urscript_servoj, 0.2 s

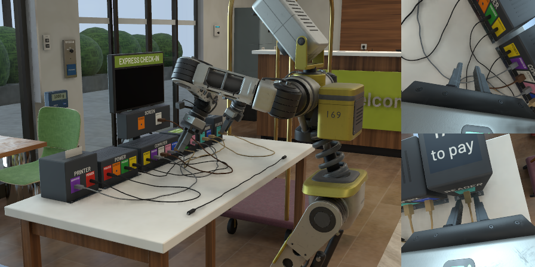R joints 85 59 -101 53 101 -47 -8, 602 -518 61, 50 -1 -86, -1 -100 0, 27. L joints 107 17 -115 102 -101 87 -48, 472 106 114, 34 37 -87, 74 -68 0, 27. Torso joints 389. Base. Camera -455 1641 523, 47 -86 -20, -88 -48 0
servoj([1.4880, 1.0271, -1.7567, 0.9283, 1.7604, -0.8156, -0.1364]) # right
rq_move(193) # right
servoj([1.8639, 0.2888, -2.0023, 1.7730, -1.7629, 1.5221, -0.8450]) # left
rq_move(193) # left
set_torso([0.389])
set_base([0.000, 0.000, 0.0000])

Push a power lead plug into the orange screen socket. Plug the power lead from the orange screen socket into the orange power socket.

servoj([1.5878, 1.1231, -1.8265, 1.0620, 1.7637, -0.8408, -0.1354]) # right
servoj([1.8667, 0.2891, -2.0003, 1.7738, -1.7602, 1.5244, -0.8461]) # left
set_torso([0.388])
set_base([0.000, 0.000, 0.0002])
